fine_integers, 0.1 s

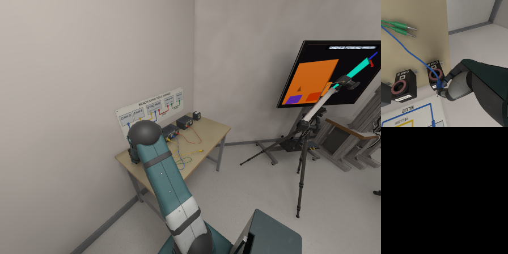R 674 -204 178, 70 -67 -22, 29 56 -77, 1, tips 15 36 124, 16 59 125, 7 44 64. Base. Head -53 34. Camera -8 102 826, 50 -67 -56, -80 -60 0
67405,-20442,17775,-1502,19582,-11671,96,1460,3572,12390,1576,5899,12471,679,4438,6434,0,0,0,-9314,5909

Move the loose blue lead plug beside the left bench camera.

67186,-19748,18119,1929,20812,-10408,0,1542,4481,12101,1695,4952,12171,676,4538,6326,3,0,-3,-9312,5909
